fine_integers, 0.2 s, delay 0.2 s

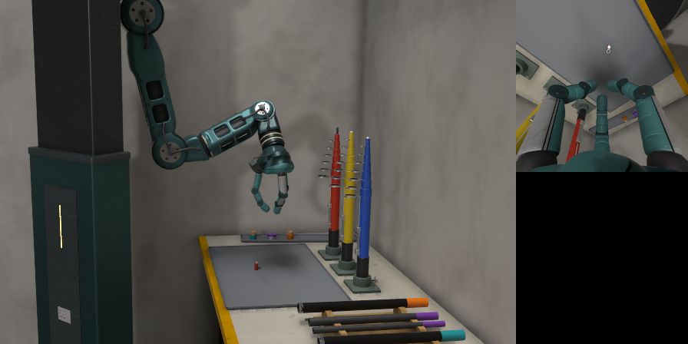R 291 -260 167, 0 1 -100, 46 89 1, 19, tips 0 -18 153, 15 9 153, -15 9 153. Base. Camera -1062 -1232 548, 79 59 -17, 61 -80 1
29079,-26024,16702,7483,30503,120,1899,0,-1803,15267,1530,883,15251,-1532,884,15270,0,0,0

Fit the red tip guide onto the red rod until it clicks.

24575,-24280,7880,10901,29518,15,1896,0,-1736,15199,1555,863,15248,-1529,921,15194,4,0,3
